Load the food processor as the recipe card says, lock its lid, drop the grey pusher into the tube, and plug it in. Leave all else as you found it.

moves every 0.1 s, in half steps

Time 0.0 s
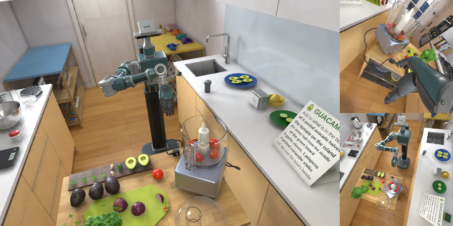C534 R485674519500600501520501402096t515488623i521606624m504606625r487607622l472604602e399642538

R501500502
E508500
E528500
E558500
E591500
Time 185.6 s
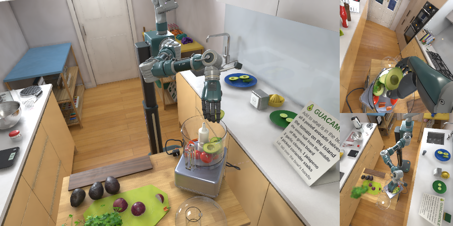C534 R538632438510599498477500403074t515502625i521592625m504591625r488588622l472589609e468606503

R502498503
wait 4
R505500506
hold
hold
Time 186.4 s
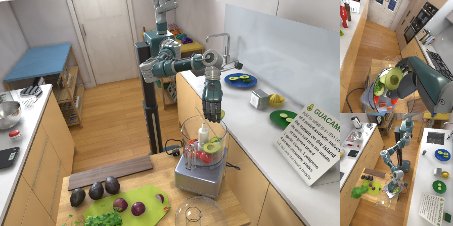C534 R538632438510599497477500403074t515502625i521592625m504591625r488588622l472589609e468606503

hold
R506520508t499514500m501496500
R512546511
R509564508
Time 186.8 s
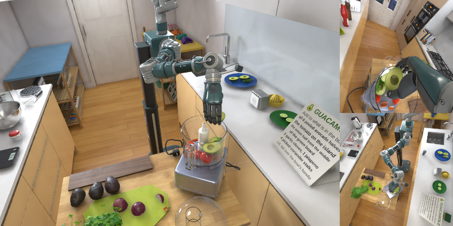C534 R539637439510599498477500403074t514502624i521592625m504591625r488588622l472589609e468607503

R507570505
R502572503
R501568504
R501554504t502514501
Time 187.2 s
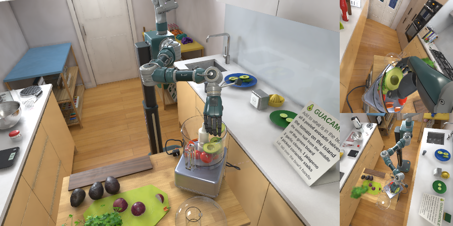C534 R540653439510599498477500403074t514502624i521592625m504591625r488588622l472589609e466611503

R501538504
R501520504
R501506504
hold
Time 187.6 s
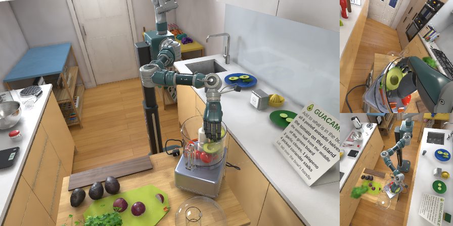C534 R540658439510599498477500403074t515502625i521592625m504591625r488588622l472589609e466612503

hold
R501500502t500507500i499495500m500498500
R501498502t499500500i500499500m500499500
Rt500499500i500501500m500501500r500501500l500501500
Rt500499500i500502500m500502500r500502500
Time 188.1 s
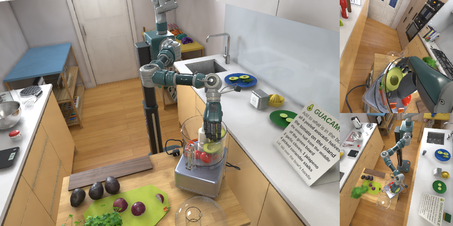C534 R540658439510599498477500403078t514499624i522593625m504592625r488588622l472590609e466612503

Rt500499500i500502500m500503500r500503500l500501500
Rt500498500i500502500m500503500r500504500l500503499
Rt500497500i500503500m500504500r500504500l500504499
Ri500503500m500504500r500505500l500505498
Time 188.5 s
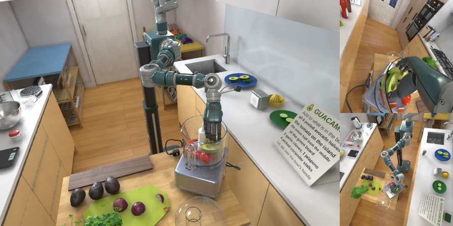C534 R540658439510599498477500403085t514496624i522597625m504596625r488593622l472593608e466612503

Rr500506500l500506497
Rr500505500
hold
R501498504i499500500
R501480504
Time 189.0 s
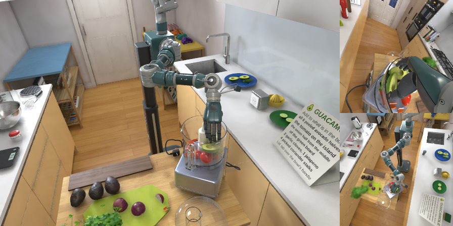C534 R540658439510599498477500403087t514496624i521598625m504598625r488598622l473595607e466612503

R501454504e506496498
R506432521500498500500e508492497
R516422546500492500500
R525436577500484500500
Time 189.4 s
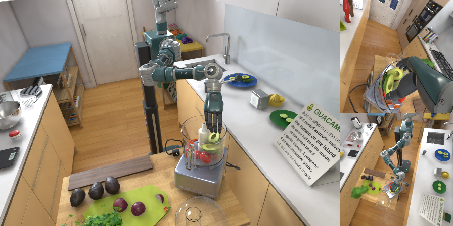C534 R541648442510599498478500402087t514496624i521598625m504598625r488599622l473595607e466610503

R533468606500476503500
R542494623500472503500
R542506627501472502500
R544510629501472502500
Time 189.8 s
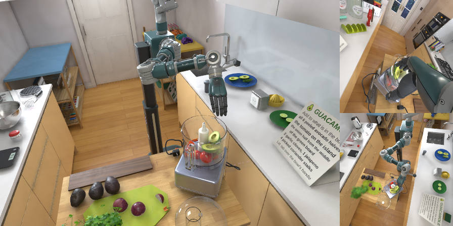C534 R548641464510600498495499400087t514496624i521598625m504598625r488599622l473595607e464609504

R544514629501472502500e518506493
R542520627502470503500e528510490
R542524627502470503500e538510487
R544526626501472502500
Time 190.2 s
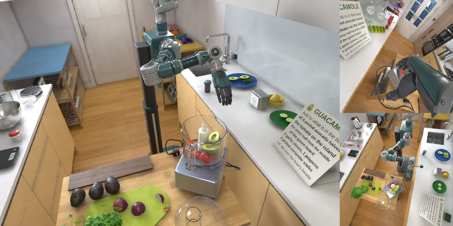C534 R558645494508600501519499402087t514496624i521598625m504598625r488599622l473595607e469610502

R542528627501472502500
R542530627501472502500
R541528626501470502500
R541528626501470502500e592502491
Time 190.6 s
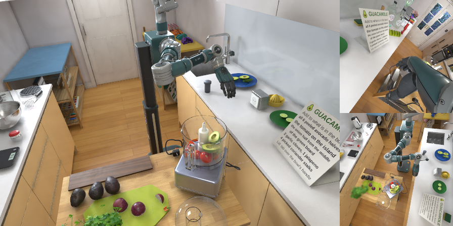C534 R567651520506600502539499408087t514496624i521598625m504598625r488599622l473595607e484609499

R541528626501472502500e606506495
R541526626501472502500e615504503
R538526625501472502500e624504514
R537526627501472502500
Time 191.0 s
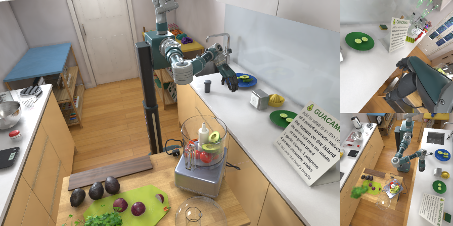C534 R576657546505600503558500418087t514496624i521598625m504598625r488599622l473595607e510610500

R538526625500472500500
R538528625498472501500
R538528625500472503500
R537526627501472502500
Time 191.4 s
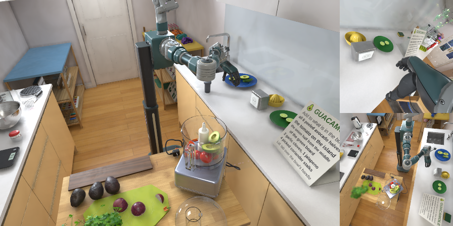C534 R585663573503600503573500432087t514496624i521598625m504598625r488599622l473595607e539613511

R536526625500470500500
R534526623500470500500e588514578
R534524623500472500500
R534524623500472500500
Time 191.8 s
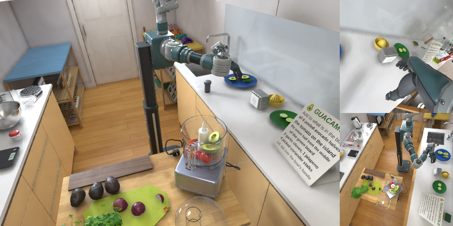C534 R593668596501600503585500447087t514496624i521598625m504598625r488599622l473595607e560616530

R536526625500472500500
R536526622499472498500
R536524622499472498500e545512592
R536526622500472500500e538506593
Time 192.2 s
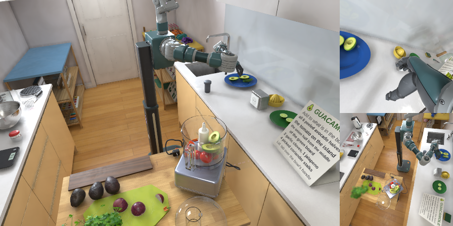C534 R603675625500600501595500468087t514496624i521598625m504598625r488599622l473595607e572620551

R536524622500472500500
R536524622499472498500
R536524622500472497500
R537526621502472499500e510512597
